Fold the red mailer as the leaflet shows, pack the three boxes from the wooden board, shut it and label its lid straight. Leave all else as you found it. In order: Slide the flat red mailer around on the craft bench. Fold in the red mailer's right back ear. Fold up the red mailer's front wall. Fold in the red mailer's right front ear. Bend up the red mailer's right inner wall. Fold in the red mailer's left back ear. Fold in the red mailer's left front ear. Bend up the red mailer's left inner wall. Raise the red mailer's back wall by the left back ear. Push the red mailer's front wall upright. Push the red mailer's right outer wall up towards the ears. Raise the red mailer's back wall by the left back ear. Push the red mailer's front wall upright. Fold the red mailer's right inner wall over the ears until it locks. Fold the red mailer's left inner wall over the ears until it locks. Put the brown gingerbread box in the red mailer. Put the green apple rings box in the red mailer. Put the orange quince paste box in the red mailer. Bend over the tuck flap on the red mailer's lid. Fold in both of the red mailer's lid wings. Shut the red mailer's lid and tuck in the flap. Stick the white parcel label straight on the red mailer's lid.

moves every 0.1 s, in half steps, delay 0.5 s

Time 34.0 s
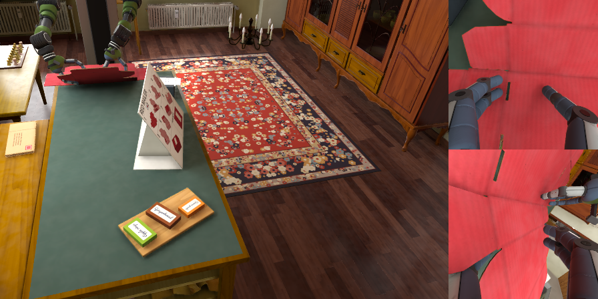C538 R328715675586550508534432566067t500456646i512541647m488541647e273651762 L368727703521581446404508474065t500540645i512459647m488459647e373657820

R485494559 Lm500500501
R490500547
R496502526t500505500 Lm500499501
R505502488 Lt500509501
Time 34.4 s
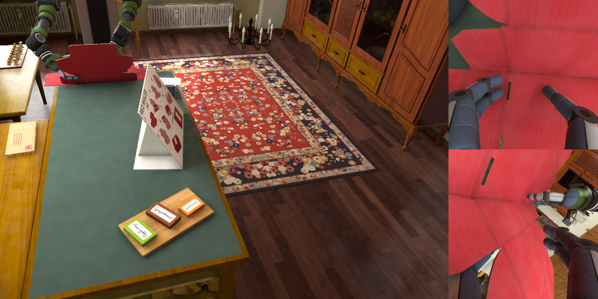C538 R325710682594532509515434574065t500458645i512541647m488541647e269654771 L368727703521581446404508474065t500541646i512459647m488460647e373657820

R514504457504500504500t500504500
R522510440509502513500t500503500 Lm500498501
R526520436514506523500t500502500
R529526444519510534500t500501500
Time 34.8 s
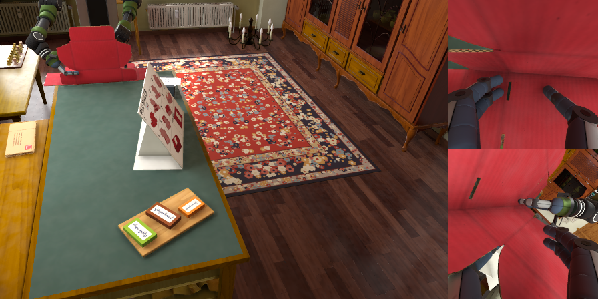C538 R323709689596528509512436576064t500460645i512541647m488541647e268656778 L368727703521581446404508474065t500541646i512459647m488460647e373657820

R528532452520512540500
R526536458520510542500t500499500 Lt500510501m500498501
R518542459518504540500 Lm500497501
R495544461513494529500t500498500 Lt500510500
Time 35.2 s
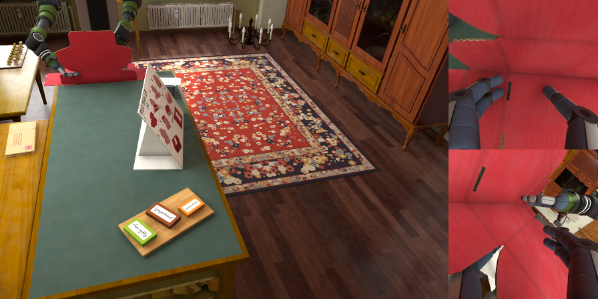C538 R325709683595531509514435575062t500461645i512541647m488541647e268655774 L368727703521581446404508475065t500541646i512459647m488460647e373657820

R469542463508486519500t500498500
R437530462t500498500 Lm500496500
R421516463t500498500
R434506472
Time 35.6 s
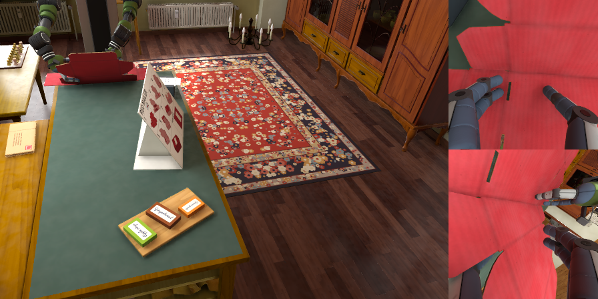C538 R329714676587548508531432566062t500461645i512541647m488541647e271652765 L368727703521581446404508475065t500541646i512459647m488460647e373657820

Lt500510501m500496501
R484502495
Lm500496502
Lt500511501
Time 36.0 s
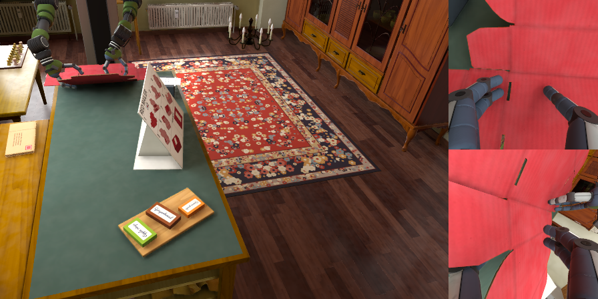C538 R322721670581556516534432565065t500459645i512541647m488541647e272646752 L368728703521581446404508475065t500542645i512459647m488460646e373657820

Lm500495502
hold
hold
R500502496 Lm500494502
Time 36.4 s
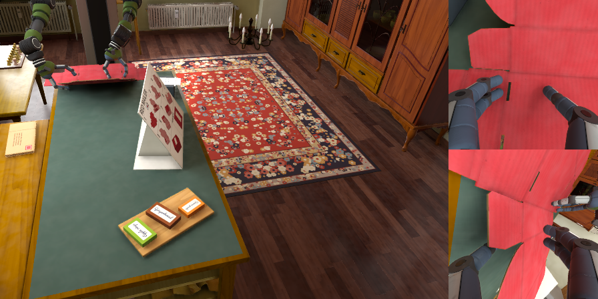C538 R317721668581556516534432565065t500458645i512541647m488541647e271645750 L368728703521581446404507475065t500542645i512459647m488460646e373657820

R503504494
hold
R503504494 Lt500511501m500493501
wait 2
Lm500493501
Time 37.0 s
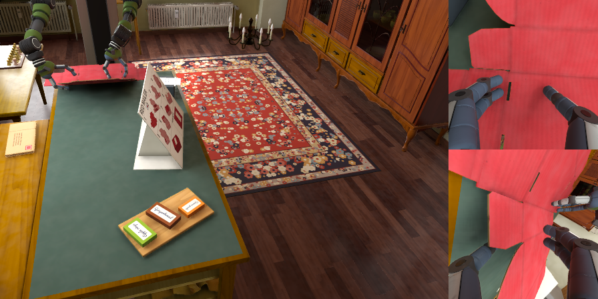C538 R317721668581556516535432565065t500458645i512541647m488541647e271645750 L368727703521581446404508474065t500542645i512459647m488460646e373657820

Lt500512501
R496498502502502502500 Lm500492501
R485490511502508504500
R474478526501514506500
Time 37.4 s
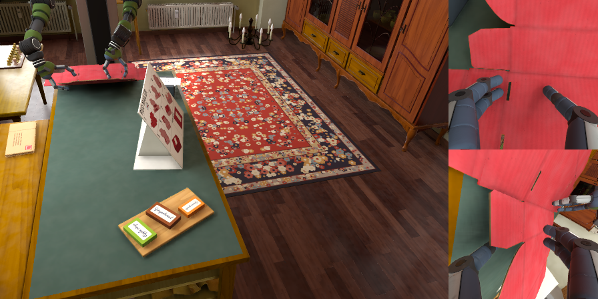C538 R317721667581556516534432565065t500458645i512541647m488541647e271644749 L368727703521581446404508474065t500541646i512459647m488460647e373657820

R472462544501514506500
R481452558 Lt500513500
R500448568 Lm500491501
R520454570
R540464566
R555478559
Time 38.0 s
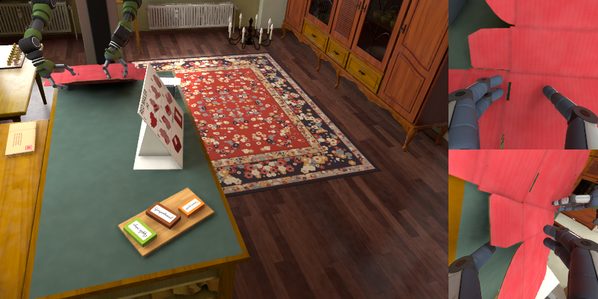C538 R314719669580558512539433563065t500458645i512541647m488541647e270649757 L368727703521581446404507475065t500541646i512459647m488460647e373657820

R570494553
R576508545t500502500 Lm500490501
R579522531
R577536517 Lt500514500
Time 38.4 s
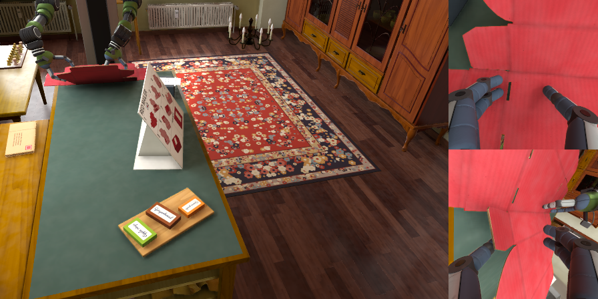C538 R313712678580559510542434562067t500457645i512541647m488541647e269653768 L368727703521581446404508475065t500541646i512459647m488460647e373657820

R568546500t500502500
R557548489
R537536487 Lm500489501
hold
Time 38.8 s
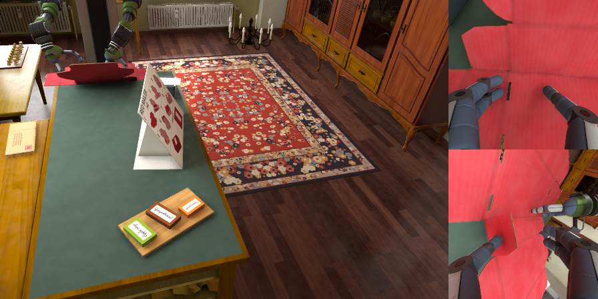C538 R324710688580559510542433562067t500457645i512541647m488541647e271655777 L368727703521581446404508474065t500541646i512459647m488460647e373657820

R509508495
hold
Rt500499500 Lm500488501
Lt500514500
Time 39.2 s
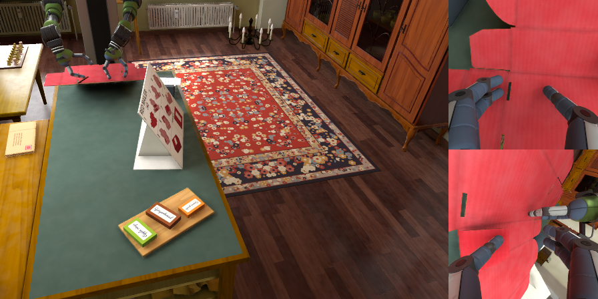C538 R333715689580559510541433562065t500459645i512541647m488541647e273655775 L368727703521581446404508474065t500542646i512459647m488460647e373657820

hold
hold
Rt500499500 Lm500487501
Rt500498500
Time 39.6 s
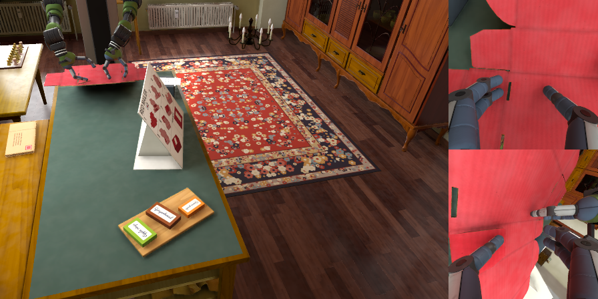C538 R336717688580559510541433562064t500459645i512541647m488541647e274654773 L368727703521581446404508474066t500542646i512459647m488460647e373657820

hold
R494496499
R474478504
R445460503 Lm500486500
R415452488t500499501
R397458481502502498500 Lt500514499
R404476495511510493500 Lt500512500m500490500
R422494523519520490500t500501500 Lt500498500i500504500m500501500
R451506554525526486500t500501499 Lt500491499i500507499m500508500
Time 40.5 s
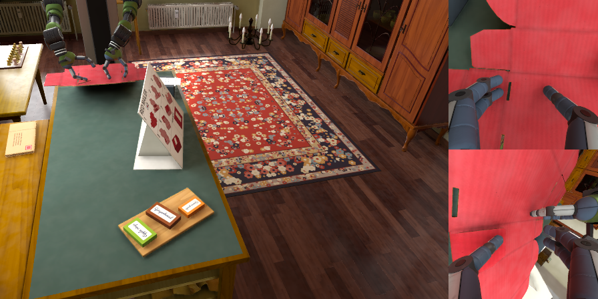C538 R335716688580559510541433562066t500458645i512541647m488541647e273654774 L368727703521581446404508474066t500542646i512459647m488460647e373657820

R475510572528530484500 Lt500487499i500510499m500512500
R492512586528532482500 Lt500490499i500506499m500513500
R502514593530534481500 Lt500494500i500501500m500512500
R509512597532534481500 Lt500497501i500497501m500511501
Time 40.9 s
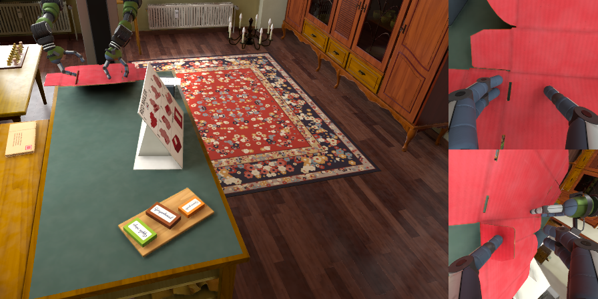C538 R321710687581558510542432561067t500457646i512541647m488541647e270655776 L368728703521581446404507474070t500543645i512459647m488453646e373657820

R513512600532534481500 Lt500498501i500495501m500510501
R517510604532534481500 Lt500499502m500509501
R518510606532534481500 Lt500499501i500497500m500508501
R520510608532534481500 Lt500500501i500498500m500507501
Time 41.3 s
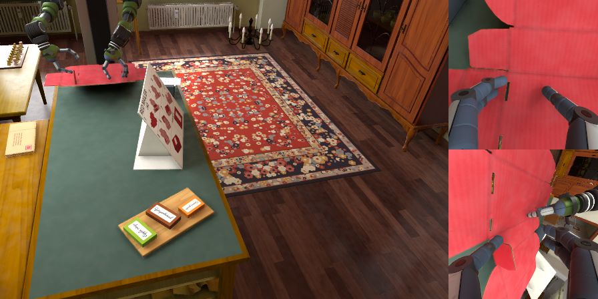C538 R314711698587549503544420541066t500458645i512541647m488541647e267657791 L368728703521581446404507474063t500539644i512467646m488451646e373657820

R520510608532534481500 Li500498500
R520512606532534481500
R519516602532534481500 Lt500500501
R518524594532534481500 Li500499500
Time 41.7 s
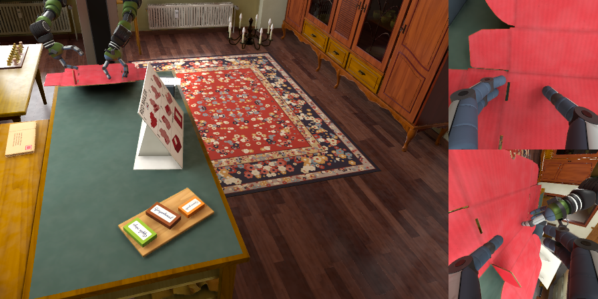C538 R316712712591541495541412522066t500458645i512541647m488541647e266657802 L368728703521581446404507474066t500540644i512463647m488452646e373657820

R515532582530534481500
R510546563530534481500 Lt500499501
R508558539528532478500
R511566507526528478500 Lt500498501i500501500
